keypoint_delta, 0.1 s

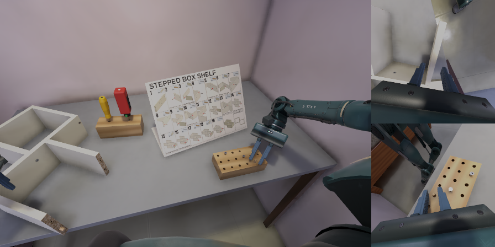R 255 514 378, -43 71 -55, -79 0 62, 23. L -449 404 193, -5 100 2, -29 1 -96, 40. Base. Head -22 42. Camera 578, 0 67 74, 100 0 0

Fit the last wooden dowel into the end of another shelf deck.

R500500500482499514518499485 B500500500
